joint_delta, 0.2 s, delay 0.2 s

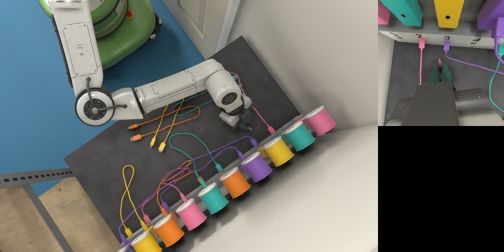R joints 36 66 -104 108 34 -72 68, 893 166 71, 49 14 -86, 27 -96 0, 10. Torso joints 440. Base. Camera 876 -49 1124, -8 6 -100, 58 81 0

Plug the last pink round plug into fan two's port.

R323523583410545392628490 B500500500
